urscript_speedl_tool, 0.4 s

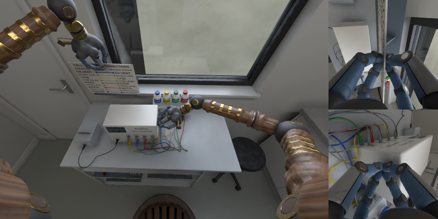R -29 730 486, -76 64 -7, -45 -45 77, 3, tips 0 -13 180, 9 -2 179, -2 10 179, -14 -1 181. L -341 394 627, 1 96 27, -69 -19 70, 2, tips 0 12 177, 10 0 178, 1 -10 178, -10 1 178. Base. Head 0 50. Camera 1755, 0 77 64, 100 0 0

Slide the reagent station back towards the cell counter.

speedl(in_tool([0.023, -0.023, 0.007, 0.00, 0.00, 0.00]), a=5) # right
rq_move(255) # right
set_thumb([0.000, 0.000, 0.000]) # right
set_index([0.013, 0.006, 0.000]) # right
set_middle([0.014, 0.000, 0.003]) # right
set_ring([0.000, 0.000, 0.000]) # right
speedl(in_tool([0.000, 0.001, 0.001, 0.00, 0.00, 0.00]), a=5) # left
rq_move(255) # left
set_thumb([0.000, 0.000, 0.000]) # left
set_index([0.000, 0.000, 0.000]) # left
set_middle([0.000, 0.000, 0.000]) # left
set_ring([0.000, 0.000, 0.000]) # left
set_base([0.000, 0.000, 0.000])
set_head([0.00, 0.00])
